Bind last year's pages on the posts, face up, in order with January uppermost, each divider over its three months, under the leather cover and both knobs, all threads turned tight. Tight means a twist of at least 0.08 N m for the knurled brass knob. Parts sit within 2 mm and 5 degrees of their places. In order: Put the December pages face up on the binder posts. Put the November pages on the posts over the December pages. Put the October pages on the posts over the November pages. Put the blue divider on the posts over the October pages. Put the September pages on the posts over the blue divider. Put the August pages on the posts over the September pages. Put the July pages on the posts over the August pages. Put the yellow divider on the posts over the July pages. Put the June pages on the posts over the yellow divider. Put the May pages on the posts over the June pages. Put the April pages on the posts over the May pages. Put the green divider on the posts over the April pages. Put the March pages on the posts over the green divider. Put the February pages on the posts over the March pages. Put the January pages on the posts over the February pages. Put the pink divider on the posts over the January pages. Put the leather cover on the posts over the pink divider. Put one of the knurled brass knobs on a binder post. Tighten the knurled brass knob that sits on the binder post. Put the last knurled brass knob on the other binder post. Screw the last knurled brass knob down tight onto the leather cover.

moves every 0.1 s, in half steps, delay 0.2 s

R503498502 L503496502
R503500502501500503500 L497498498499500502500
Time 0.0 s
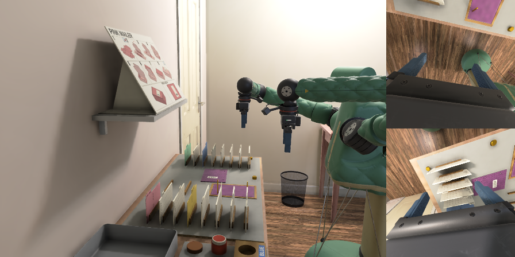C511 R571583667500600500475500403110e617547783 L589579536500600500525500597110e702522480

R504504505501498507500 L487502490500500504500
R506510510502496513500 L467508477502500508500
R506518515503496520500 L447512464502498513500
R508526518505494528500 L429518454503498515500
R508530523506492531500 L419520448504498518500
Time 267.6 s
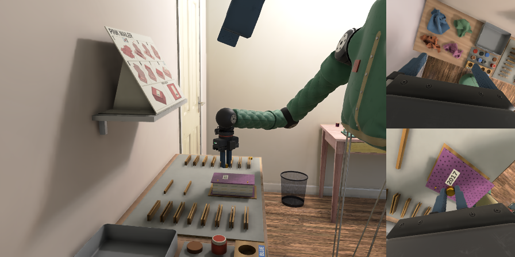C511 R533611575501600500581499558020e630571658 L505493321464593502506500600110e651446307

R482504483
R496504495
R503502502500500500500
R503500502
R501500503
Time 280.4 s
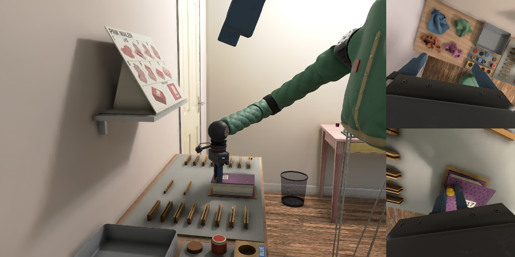C511 R526623568500600500468500595021e609553663 L505493321464593502506500600110e651446307

R502498501500596500500
R502498501500608500500e515546476
R502498501500610500500
R502498501500608500500
R502498501500610500500
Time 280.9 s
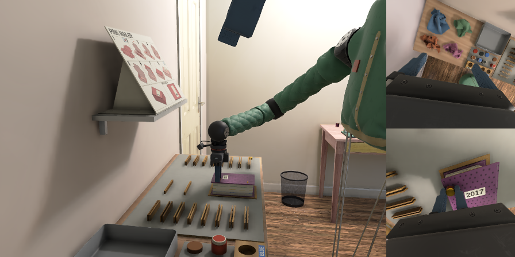C511 R526623568500600500537500593021e613560660 L505493321464593502506500600110e651446307

R502498501500608500500
R502498501500608500500
R503498502500608500500e521552462
R503498502500608500500
R503498502500608500500
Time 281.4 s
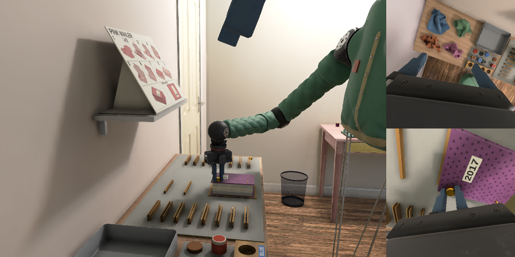C511 R526623568500600500598500522021e618571654 L505493321464593502506500600110e651446307

R504498500500610500500
R504498500498610499500
R504498500500606500500
R504498500500588500500
R504498500498564499512
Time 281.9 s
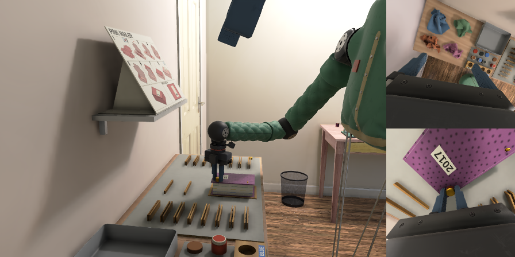C511 R526623568500600500573500432021e626584644 L505493321464593502506500600110e651446307

R504498500500538500500
R504498500500514500500
R502498501
R501498503500496500500
R501498503500476500500
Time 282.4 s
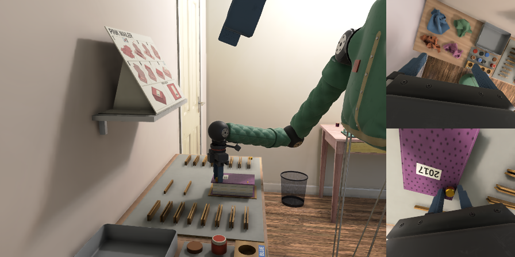C511 R526623568500600500531500405033e630592637 L505493321464593502506500600110e651446307

R502498501500452500500e481480517
R502496501500424500500
R502496501500404500500
R501498503500394500500
R502498501498392499500
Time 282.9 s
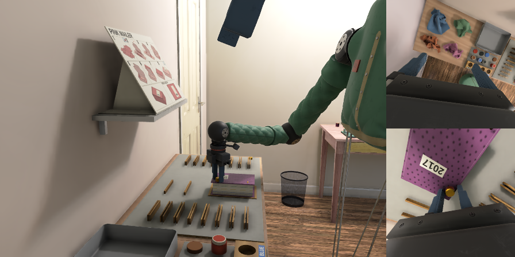C511 R526623567500600501560500420033e627587641 L505493321464593502506500600110e651446307

R502498501498392499500
R503496504498390499500
R503498502499390502500
R502496501499392502500e472462521
R502496501500392500500
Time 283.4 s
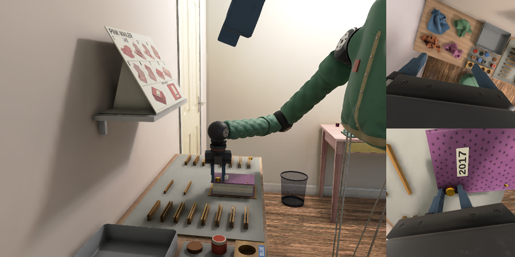C511 R526623568500600501600500503033e619573653 L505493321464593502506500600110e651446307

R502496501498390499500
R501498503498392499500
R503498502500390500500
R502498501500390500500
R502498501500396500500
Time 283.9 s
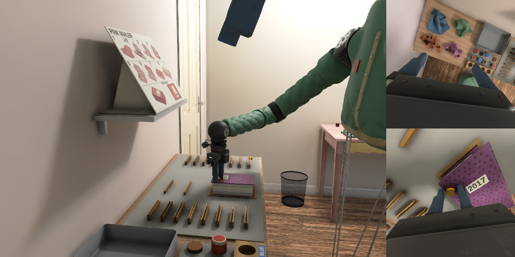C511 R526623568500600500554500584033e613562659 L505493321464593502506500600110e651446307

R502496501498412499500
R503496502498434499500
R503498502500464500500
R501498503499486502500
hold
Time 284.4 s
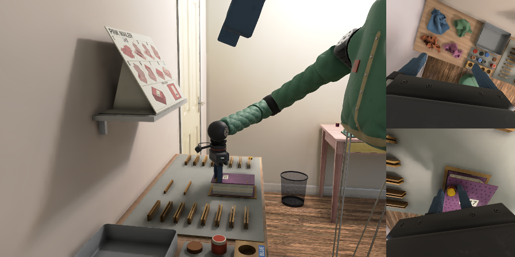C511 R526623568500600500474500596033e608554663 L505493321464593502506500600110e651446307

R503498502500500500467
hold
R502498501
hold
R502498501500504500500
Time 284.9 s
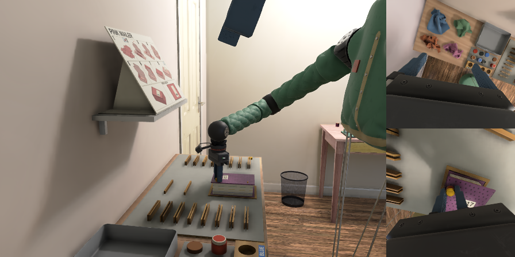C511 R526623568500600500468500595021e608553663 L505493321464593502506500600110e651446307

R502498501500524500500
R502498501500548500500
R502498501500576500500
R502498501500596500500
R502498501500606500500e519544478
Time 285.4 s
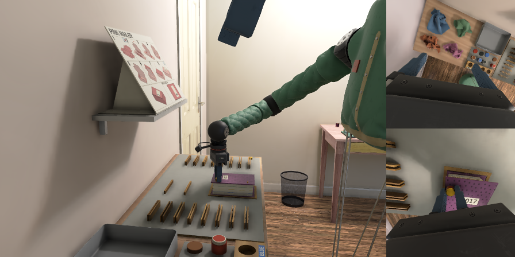C511 R526623568500600500490500600021e609555662 L505493321464593502506500600110e651446307

R502498501500608500500
R502498501500608500500
R502498501500608500500
R503498502500608500500
R503498502500610500500
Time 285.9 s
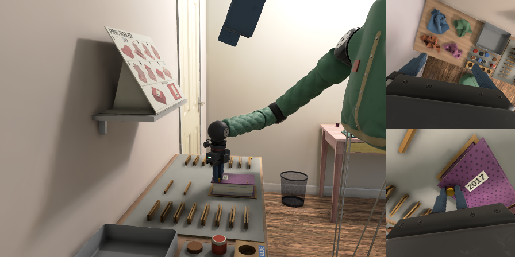C511 R526623567500600500576500566021e615564658 L505493321464593502506500600110e651446307

R503498502500608500500
R503498502500608500500e522554460
R503498502500608500500
R504498500500608500500
R504498500500610500500
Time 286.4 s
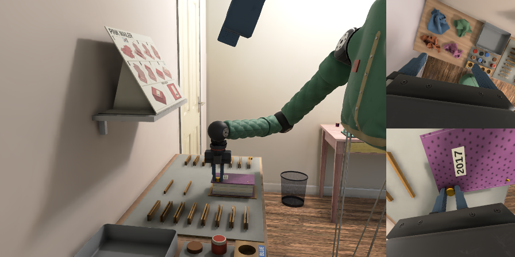C511 R526623568500600500597500474021e621575651 L505493321464593502506500600110e651446307

R503498502500606500500
R504498500500590500500
R504498500500566500512
R504498500500536500500
hold
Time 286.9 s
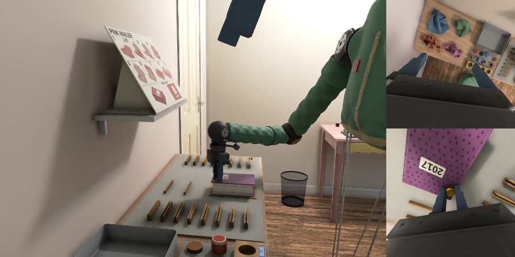C511 R526623568500600500541501409021e628589640 L505493321464593502506500600110e651446307

hold
R501498503500494500500
R501498503500476500500
R502498501500452500500
R502498501500424500500
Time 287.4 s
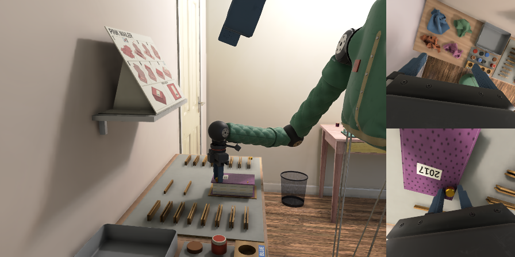C511 R526623568500600501534501406033e629591637 L505493321464593502506500600110e651446307

R502498501498404499500e468458537
R501496503498392499500
R502498501500392500500
R502496501500394500500
R503498502498392499500
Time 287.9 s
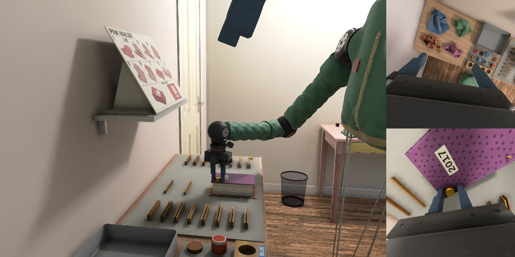C511 R526623568500600500590500456033e624581647 L505493321464593502506500600110e651446307

R503498502498392499500
R502498501497392501500
R501496503499392502500
R502496501500392500500
R502496501500392500500
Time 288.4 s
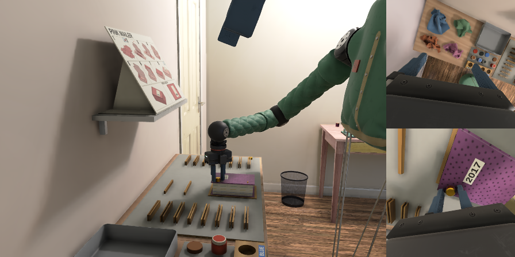C511 R526623568500600500587500550033e617568656 L505493321464593502506500600110e651446307

R502498501498392499500
R503498502500390500500
R503498502500394500500
R502496501500410500500
R502496501498434499500
